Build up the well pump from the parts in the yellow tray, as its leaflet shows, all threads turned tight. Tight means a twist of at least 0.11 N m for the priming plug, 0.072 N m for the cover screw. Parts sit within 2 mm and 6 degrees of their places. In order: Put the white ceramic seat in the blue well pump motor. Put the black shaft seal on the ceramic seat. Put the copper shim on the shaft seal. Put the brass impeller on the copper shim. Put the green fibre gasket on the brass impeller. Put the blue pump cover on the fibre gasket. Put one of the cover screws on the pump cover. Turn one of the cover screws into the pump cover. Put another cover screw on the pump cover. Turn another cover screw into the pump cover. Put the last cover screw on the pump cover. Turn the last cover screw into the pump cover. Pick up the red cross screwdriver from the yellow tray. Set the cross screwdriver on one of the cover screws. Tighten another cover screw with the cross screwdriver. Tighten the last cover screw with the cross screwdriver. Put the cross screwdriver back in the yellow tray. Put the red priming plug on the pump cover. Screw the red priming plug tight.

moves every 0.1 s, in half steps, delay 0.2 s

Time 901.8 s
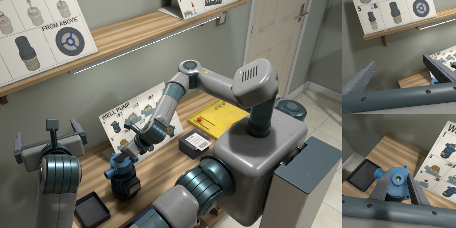C537 R443731480440574529544500590045e520667536 L413637412456528585589503545128e434695323

R581496598492506490476e587488585
R589514605492508488500
R591524607492508486500
R591530605492506486500
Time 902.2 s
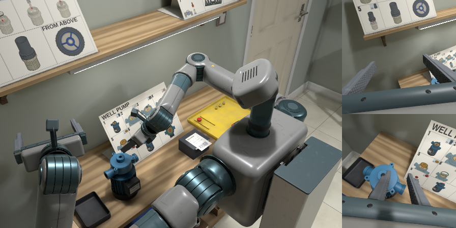C537 R452727491443577528545501589043e530663547 L413637412456528585589503545128e434695323

R591532605492506486500e614516576
R591534605492506488500e620514570
R593534605492508488500
R591534605490508488500
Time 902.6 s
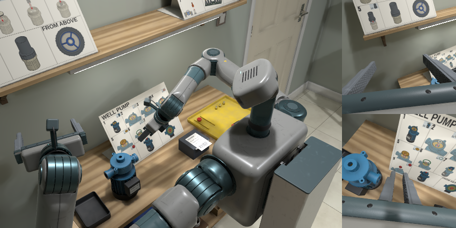C537 R466732510450583526549502587021e548666561 L413637412456528585589503545128e434695323

R591534605490508486500e628514548
R591534607492508486500
R591532605492508486500
R591532605492506488500
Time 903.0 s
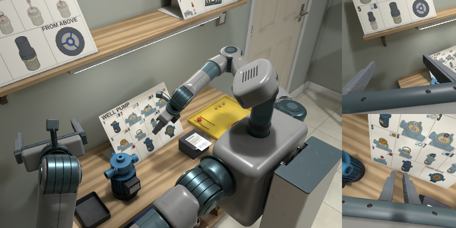C537 R481738528457587523553503585021e570669572 L413637412456528585589503545128e434696323

R591532605492506488500e625512518
R593534605492506488500e616508510
R591534605492508488500e608508505
R591534605492508486500e602510501
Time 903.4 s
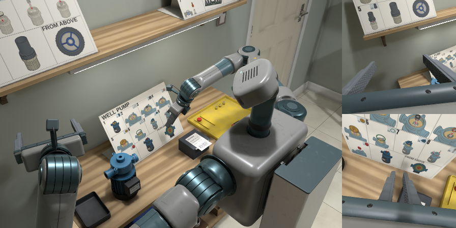C537 R496744546465591520556504583021e592671577 L413637412456528585589503545128e434696323

R591534605492508488500e592512495
R591532605492506488500e590510493
R591532603492506488500e580510491
R591532603492506488500e570508490
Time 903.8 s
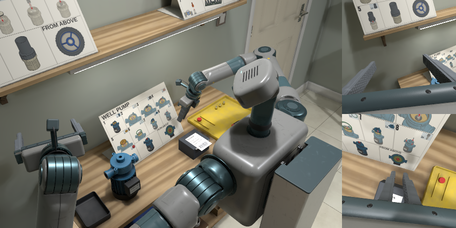C537 R511750564473595516560503580021e610673578 L413637412456528585589503545128e434696323

R593534603492508486500
R591532605492508488500
R591532605492508488500
R591532605492508488500
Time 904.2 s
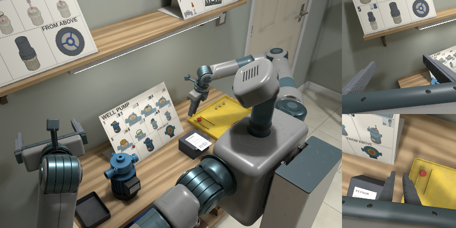C537 R526756582480597512563503578021e623674576 L414637412456528585589503545128e434696323

R591532603492506486500
R591532603494506486500e510508498
R589530603494506488500e502506500
R591530603494508488500e494506502
